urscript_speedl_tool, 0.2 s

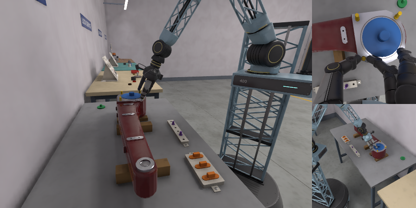R -75 267 901, -39 92 0, -3 -1 100, 13, tips 0 -20 174, 30 100 175, 0 17 177, -30 96 176. Camera 441, 0 34 94, 100 -1 0

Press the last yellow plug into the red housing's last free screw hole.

speedl(in_tool([0.029, 0.006, -0.053, 0.00, 0.00, 0.00]), a=5)
rq_move(189)
set_thumb([0.000, -0.043, 0.003])
set_index([0.000, 0.060, -0.043])
set_middle([0.000, 0.040, 0.006])
set_ring([0.000, 0.057, -0.038])
